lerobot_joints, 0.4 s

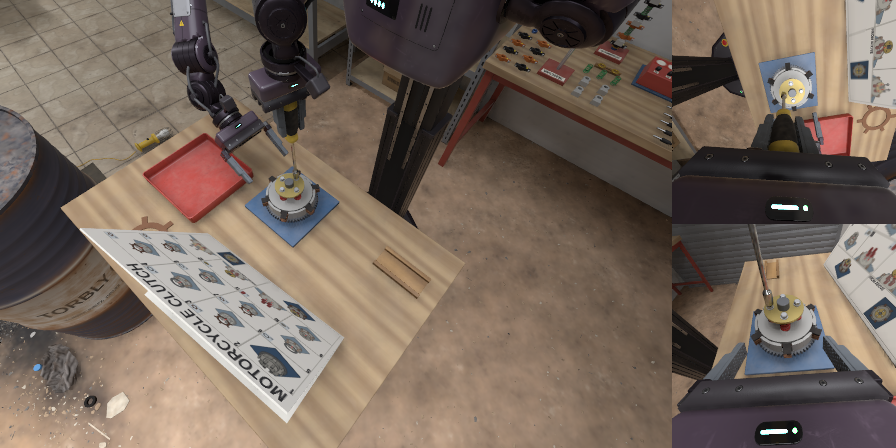R joints 74 74 -124 107 -15 33 -149, 337 -178 936, 0 84 -54, 100 -1 0, 110. L joints 141 -11 -122 113 -31 30 -68, 318 -88 1110, 0 -2 -100, 96 -26 0, 29. Torso joints 861. Base. Camera 611 255 1539, -38 -28 -88, -65 76 4
{"right_j1.pos": 73.5, "right_j2.pos": 74.1, "right_j3.pos": -124.4, "right_j4.pos": 107.2, "right_j5.pos": -14.7, "right_j6.pos": 33.4, "right_j7.pos": -148.7, "right_grip.pos": 100, "left_j1.pos": 140.9, "left_j2.pos": -11.3, "left_j3.pos": -121.5, "left_j4.pos": 113.4, "left_j5.pos": -31.3, "left_j6.pos": 30.1, "left_j7.pos": -68.0, "left_grip.pos": 26, "t1.pos": 860.6, "forward.pos": 0.0, "left.pos": 0.0, "turn_left.pos": 0.0}

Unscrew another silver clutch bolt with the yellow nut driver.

{"right_j1.pos": 73.5, "right_j2.pos": 74.0, "right_j3.pos": -124.4, "right_j4.pos": 107.1, "right_j5.pos": -14.5, "right_j6.pos": 33.4, "right_j7.pos": -148.7, "right_grip.pos": 100, "left_j1.pos": 140.9, "left_j2.pos": -11.9, "left_j3.pos": -122.2, "left_j4.pos": 112.4, "left_j5.pos": -30.4, "left_j6.pos": 31.3, "left_j7.pos": -121.6, "left_grip.pos": 0, "t1.pos": 861.5, "forward.pos": 0.0, "left.pos": 0.1, "turn_left.pos": 0.0}
